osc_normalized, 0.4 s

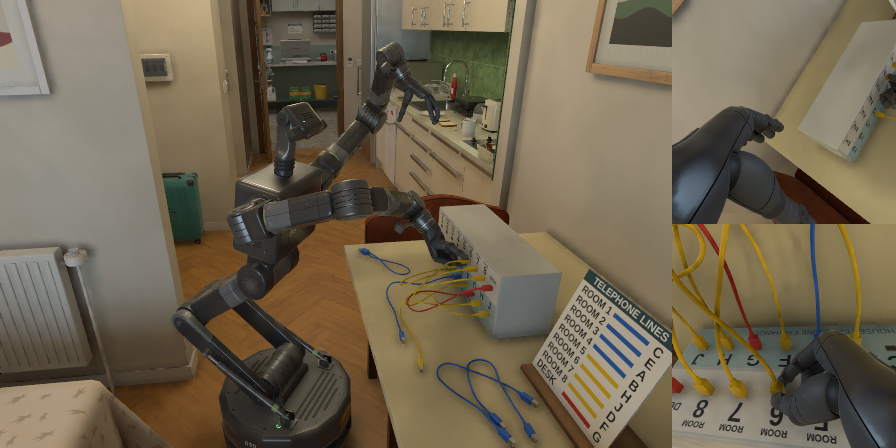R 624 21 927, 96 -24 -11, -7 15 -99, 0, tips 13 38 125, 16 58 126, 7 45 63, -10 43 56, -22 42 51. L 400 300 1265, 0 0 -100, -100 0 0, 96, tips 15 12 123, 21 -106 124, 4 -106 125, -13 -107 122, -28 -104 102. Base. Camera 763 -1187 1557, -37 84 -40, 92 40 -2

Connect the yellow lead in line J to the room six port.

[-0.007, -0.007, 0.006, 0.000, 0.000, 0.000, 0.94, 0.000, -0.085, 0.017, -0.012, 0.094, 0.015, 0.000, 0.000, 0.000, 0.000, 0.000, 0.000, 0.000, 0.000, 0.000, -0.005, -0.002, 0.002, 0.000, 0.000, 0.000, -1.00, 0.000, 0.000, 0.000, 0.000, 0.000, 0.000, 0.000, 0.000, 0.000, 0.000, 0.000, 0.000, 0.000, 0.000, 0.000, 0.000, 0.000, 0.000]
